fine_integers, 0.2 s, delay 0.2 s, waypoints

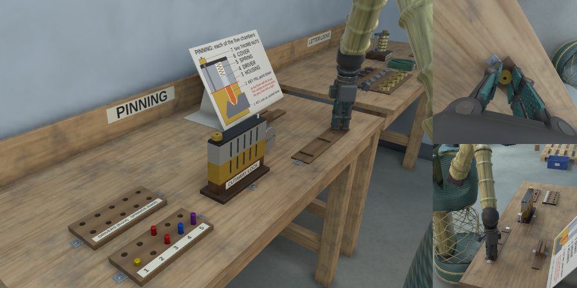R 324 -859 28, 0 0 -100, -27 96 0, 22. Camera 303 390 564, 31 -83 -46, -94 -35 -1
32405,-85925,2831,4274,-31072,25,2158

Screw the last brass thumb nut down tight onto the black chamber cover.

32668,-85662,4165,4194,-31122,68,1727
